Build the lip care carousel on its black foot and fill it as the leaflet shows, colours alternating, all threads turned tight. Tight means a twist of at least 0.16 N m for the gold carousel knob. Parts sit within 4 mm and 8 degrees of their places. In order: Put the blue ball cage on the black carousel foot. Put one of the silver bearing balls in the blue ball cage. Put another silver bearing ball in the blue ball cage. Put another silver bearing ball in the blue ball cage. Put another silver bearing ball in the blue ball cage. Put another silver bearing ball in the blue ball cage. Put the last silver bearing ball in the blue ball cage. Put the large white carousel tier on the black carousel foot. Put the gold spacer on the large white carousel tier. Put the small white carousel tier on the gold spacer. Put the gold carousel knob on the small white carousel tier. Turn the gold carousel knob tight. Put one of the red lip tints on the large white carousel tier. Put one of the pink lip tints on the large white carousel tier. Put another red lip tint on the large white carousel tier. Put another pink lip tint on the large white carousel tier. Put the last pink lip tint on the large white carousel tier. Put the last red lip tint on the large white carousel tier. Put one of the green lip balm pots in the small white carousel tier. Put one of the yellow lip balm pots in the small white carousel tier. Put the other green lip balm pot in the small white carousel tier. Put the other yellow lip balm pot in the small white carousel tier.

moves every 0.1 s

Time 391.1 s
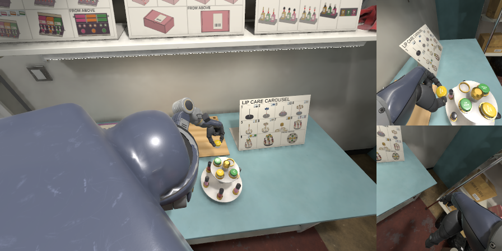C545 R609603252500600500590500544096t515488623i521606624m504606625r487607622l472604602e554619229 L530643366525589461417499444015t515475624i516435625m506455563r490458556l478458551e478632306 E563545

L532505466500527499500
L528507467499525499500
L520508472499521500500
L512507478500516500500t500485497
L507505485500510500500
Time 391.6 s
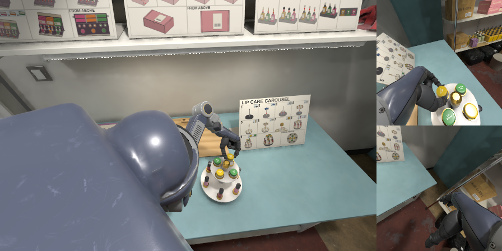C545 R609603252500600500590500544096t515488623i521606624m504606625r487607622l472604602e554619229 L543648349505588453401499487014t516475624i516435625m506455563r490457556l478458551e481631309 E563545

L503503492500505500500
L500501496
hold
hold
hold
hold
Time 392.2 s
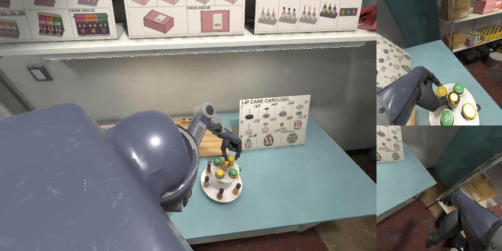C545 R609603252500600500590500544096t515488623i521606624m504606625r487607622l472604602e554619229 L543648348504588453401499489014t516475625i516435625m506455563r490457556l478458551e482631309 E563545

L501503500499500500500
L501507502498500500500
L501509502498500500500
L500508501
L500505499
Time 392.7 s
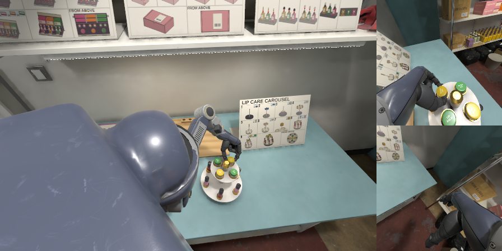C545 R609603252500600500590500544096t515488623i521606624m504606625r487607622l472604602e554619229 L544652349504587451401499490014t516475625i516435625m506455563r490457556l478458551e482631310 E563545

L499502498
L499501498
hold
hold
L500499499
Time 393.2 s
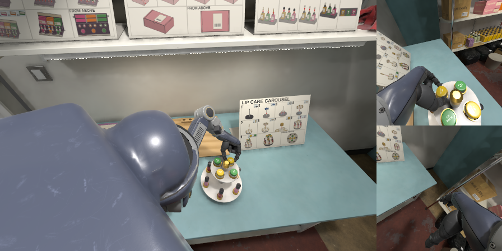C545 R609603252500600500590500544096t515488623i521606624m504606625r487607622l472604602e554619229 L544653349504587451401499489014t516475625i516435625m506455563r490457556l478458551e482631309 E563545

hold
hold
hold
hold
Lt500490498i501510498
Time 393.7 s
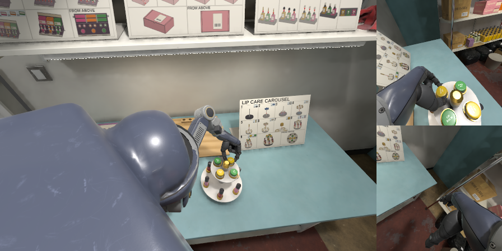C545 R609603252500600500590500544096t515488623i521606624m504606625r487607622l472604602e554619229 L544653349504587451401499489014t516475625i516435625m506455563r490457556l478458551e482631309 E563545

Lt500498500i500502500
Lt500501500i500499500
L499498499t500502500i500498500
L499493499t500503500i500497500
L499487499t500505500i500494500m500500501r500500501l500500501
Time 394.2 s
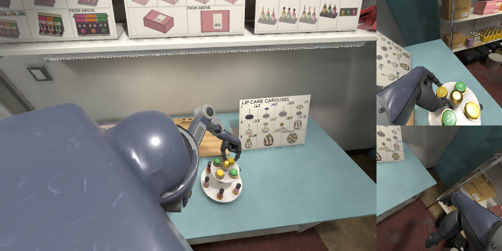C545 R609603252500600500590500544096t515488623i521606624m504606625r487607622l472604602e554619229 L544652350504587451401499489018t515477625i515432626m506455563r490457556l478458551e482631310 E563545

L496483501503498500500t500506500i500492500m500501505r500500503
L490480502506495500500t500504500m500500506r500503505l501502505
L478480500511492502500m500500506r500502506l500501503
L466481496515490503500m500500506r500501503l501502505
L454484491517488503500m500501505r500500502l501501504
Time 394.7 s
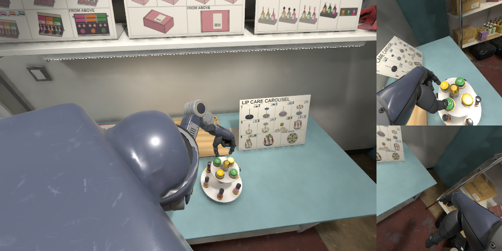C545 R609603252500600500590500544096t515488623i521606624m504606625r487607622l472604602e554619228 L535642351507594466403499478027t515482625i515424626m506456570r490460562l478460556e480633304 E563545

L447488488518488504500m500501504r500500502
L448492487516489506500
L453494487514490506500r500500502l500500501
L463496489511492505500r500500502l500500501
L473498492507495504500r500500502
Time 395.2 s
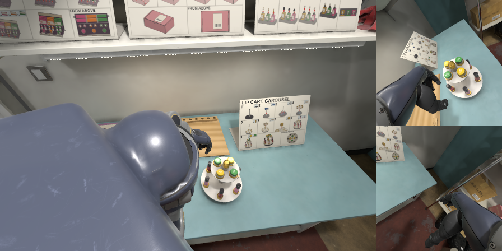C545 R610603252500600500590500544096t515488623i521606624m504606625r487607622l472604602e554619229 L508638346502600497410501457027t515483625i515424626m506457574r490460565l479461559e482636283 E563545

L484499495504498503500
L492500498
hold
L499499499500500500500
hold
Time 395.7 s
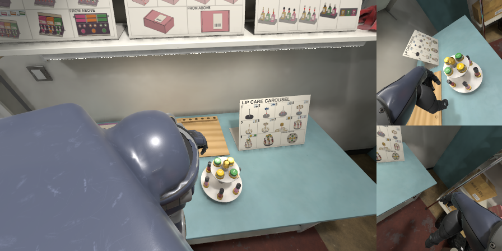C545 R610603252500600500590500544096t515488623i521606624m504606625r487607622l472604602e554619229 L505638345500600500410500456027t515483625i515424626m506457574r490460566l479461560e483636280 E563545

hold
hold
hold
hold
hold
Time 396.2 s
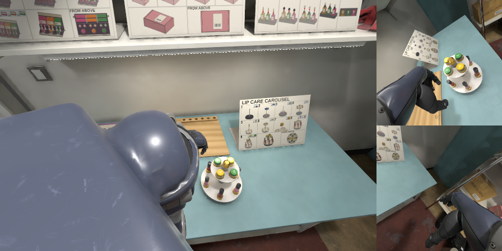C545 R609603252500600500590500544096t515488623i521606624m504606625r487607622l472604602e554619229 L505638345500600499410500456027t515483625i515424626m506457574r490460566l479461560e483636280 E563545

done
